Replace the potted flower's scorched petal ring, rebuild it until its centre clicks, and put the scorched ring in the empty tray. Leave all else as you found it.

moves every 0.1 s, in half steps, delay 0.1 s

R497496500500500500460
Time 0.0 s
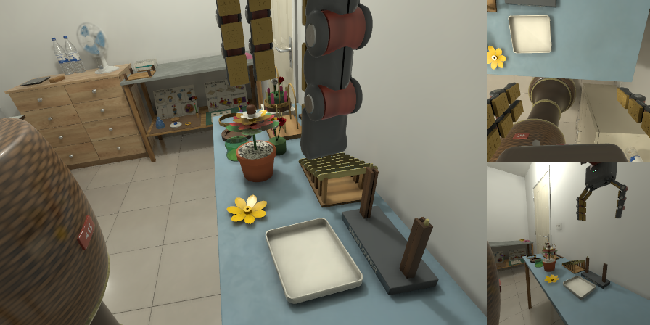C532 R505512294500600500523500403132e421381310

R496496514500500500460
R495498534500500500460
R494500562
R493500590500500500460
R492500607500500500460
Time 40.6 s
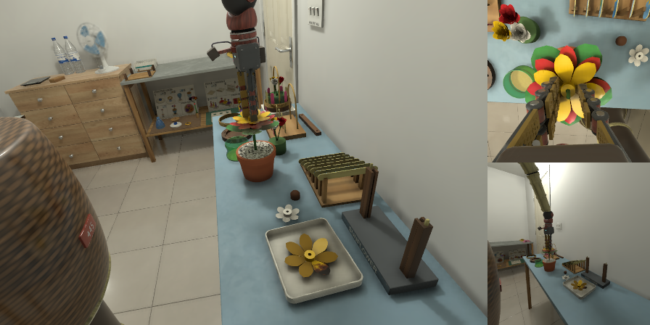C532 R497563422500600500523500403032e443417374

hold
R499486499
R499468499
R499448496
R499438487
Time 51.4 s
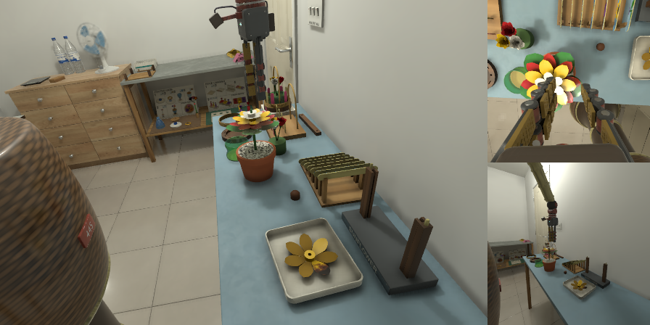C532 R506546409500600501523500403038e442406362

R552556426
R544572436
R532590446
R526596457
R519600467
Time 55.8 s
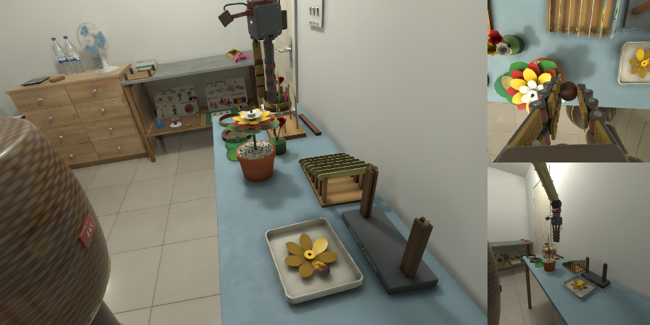C532 R506543409501600500523499403024e441405362

R445528571
R458550554
R473554527
R488542508
R497520497
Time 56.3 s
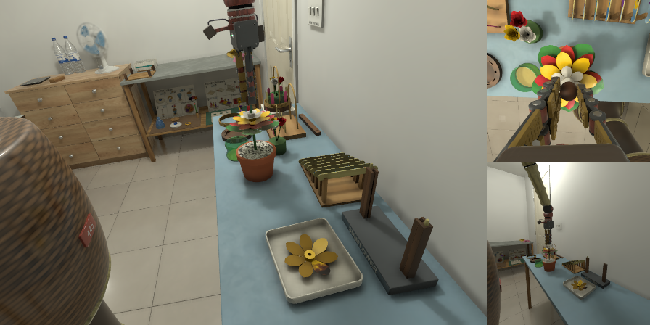C532 R497553422500600499523499403024e439410371

hold
hold
hold
R496502498
R496506498
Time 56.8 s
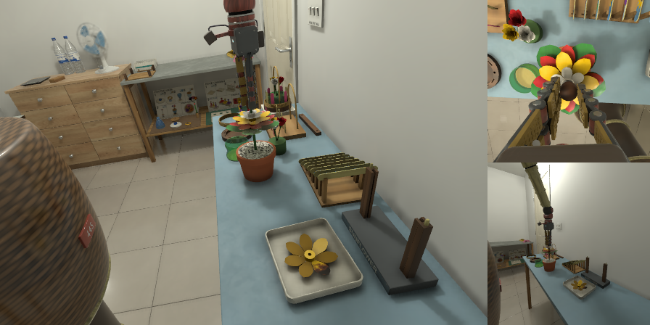C532 R496555422500600500523500403024e440412372

R496508498
R497508497
R497508497
R497508497
R497510497
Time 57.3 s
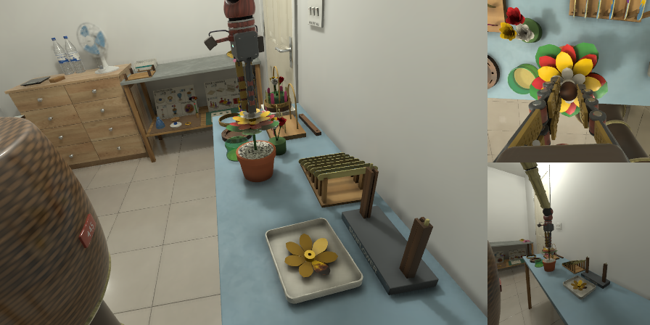C532 R496558422500600500523500403024e441413372

R497510497
R497510497
R497514497
R496516496
R496520496
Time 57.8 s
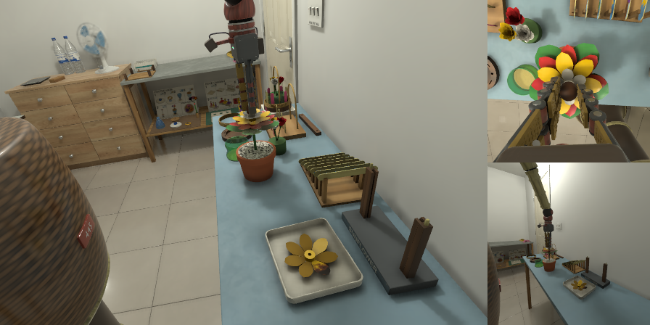C532 R496558422501600500523500403024e441414373

hold
Re516514512
hold
hold
R493520495
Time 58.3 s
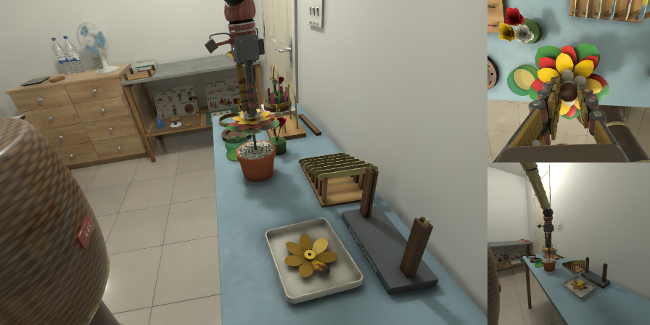C532 R497559422500600500523500403024e442414373

R493522495
hold
hold
hold
R494508497
R496500496
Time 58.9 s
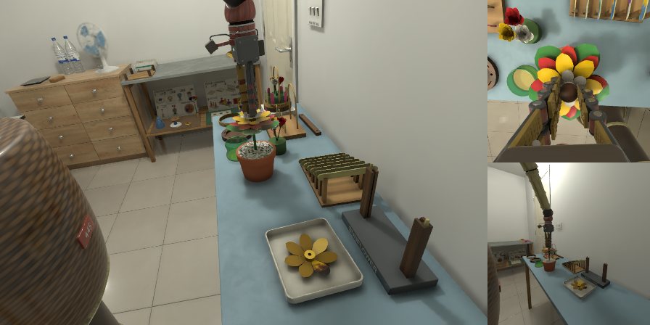C532 R497559422501600500523500403024e442415374

R496498496
hold
hold
R496494496
hold
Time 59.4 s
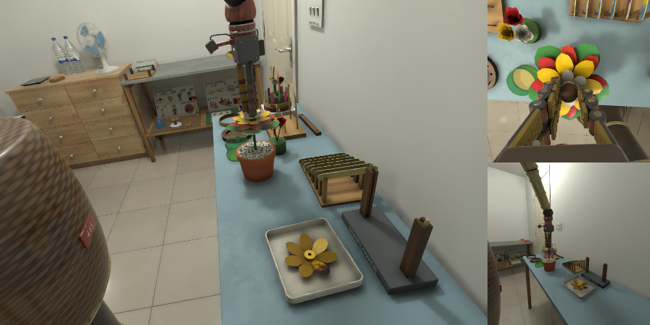C532 R496559422500600500523500403024e442414373

hold
hold
R497496497500500500510
R497496497500500500508
hold
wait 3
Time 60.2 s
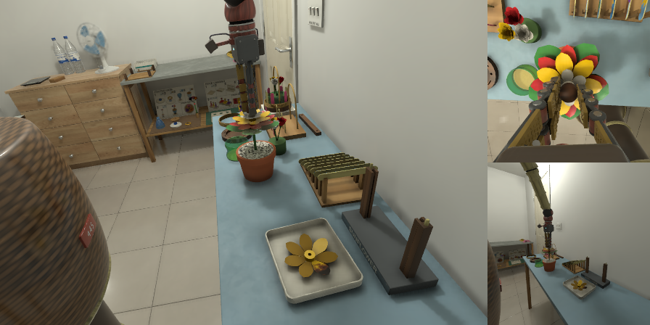C532 R496559422500600500523500403025e441414373

hold
R500486497
R500474497
R499464499
R497464497
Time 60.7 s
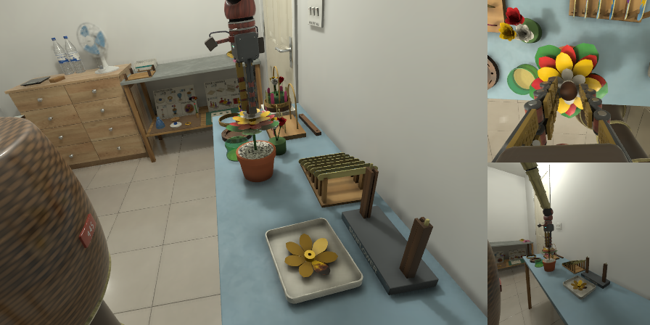C532 R496557422500600500523500403032e441412372

R497472497
hold
hold
hold
R500496497501500501480
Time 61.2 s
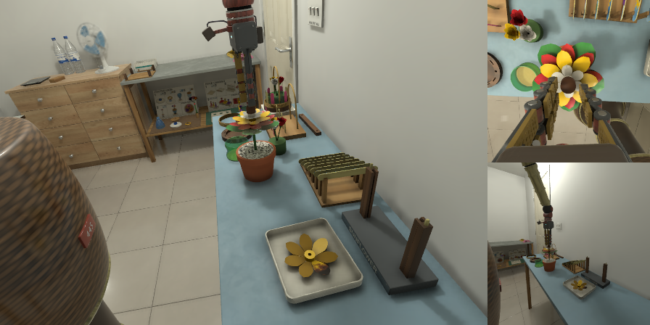C532 R496552422500600500523500403032e439410371

hold
hold
hold
hold
hold
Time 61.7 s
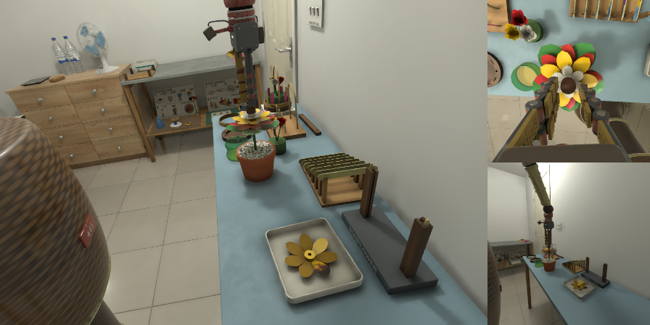C532 R496552422499600500523500403024e440410371

hold
hold
hold
R499500499
R499504499
R499508499
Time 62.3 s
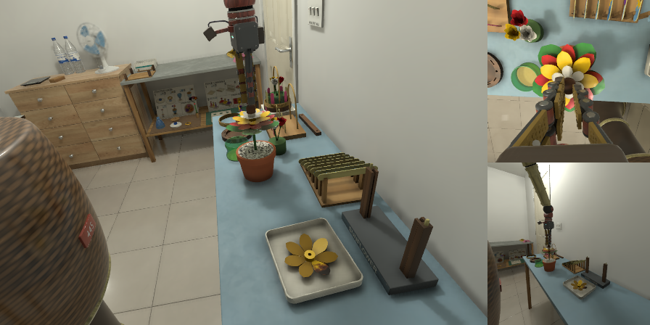C532 R497553422499600500523500403012e440410371

R497508497
R497506497
R497506497
R496510496
R496514496
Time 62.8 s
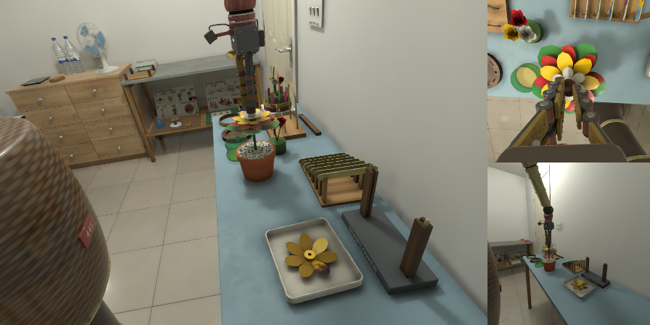C532 R497554422500600500523500403012e440411372

R496518496
R496522496
R496524496
R493528495
R493528495
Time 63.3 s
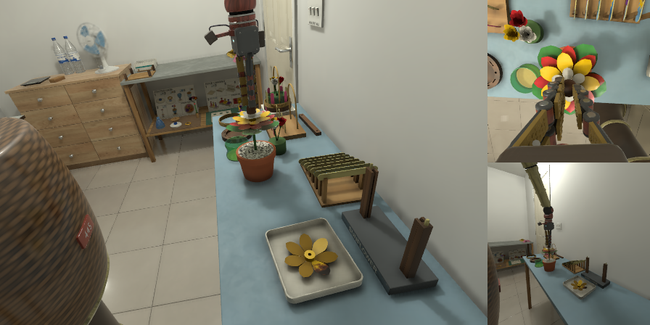C532 R497554422500600500523500403013e441412372

hold
hold
R493524495500500500537
R493508495
R493486495
R489450494
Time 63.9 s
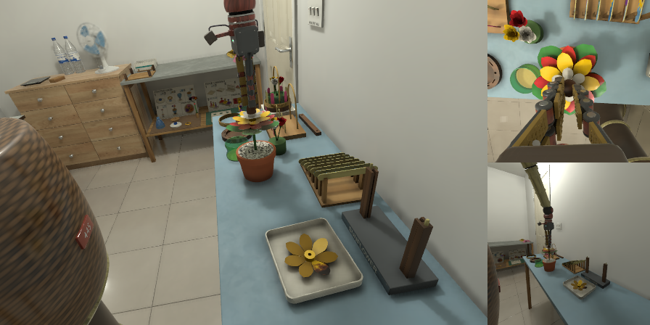C532 R497554422500600500523500403012e440412372

R482412492
R467398487
R453410483
R455438486
R468462491
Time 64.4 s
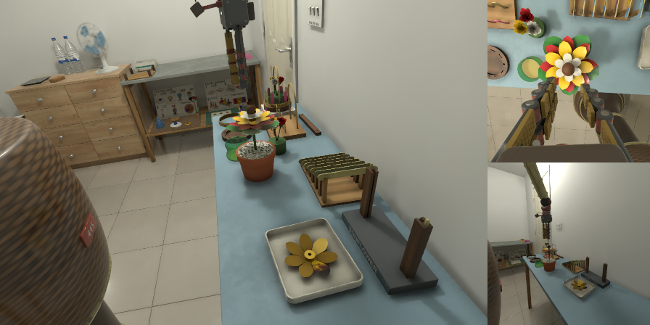C532 R490535420501600501523501403046e429397364

R485486495
R496494498
hold
hold
hold
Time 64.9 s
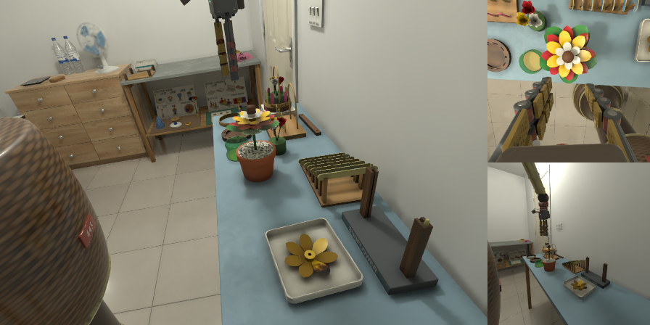C532 R487533420500600500523500403050e428396363

hold
hold
R497498497
hold
R496496496
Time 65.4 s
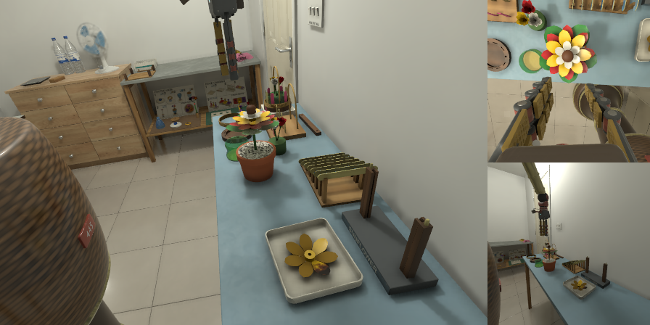C532 R487533419500600500523500403050e428396363

hold
hold
hold
hold
hold
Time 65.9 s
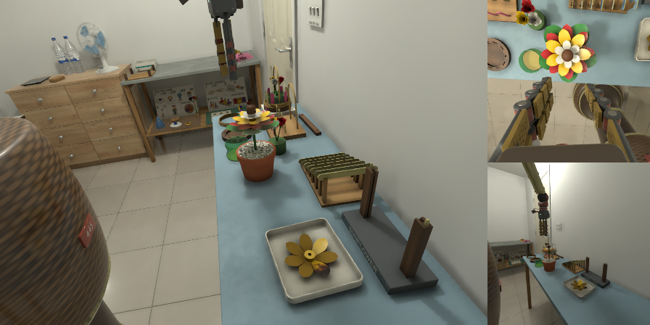C532 R486533419500600500523500403050e427396363

hold
hold
hold
hold
hold
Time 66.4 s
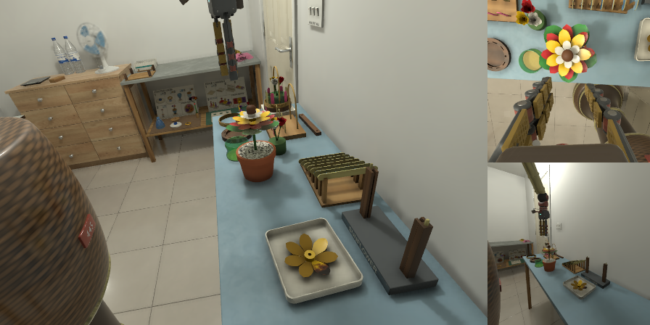C532 R486533419500600500523500403050e427396363

done
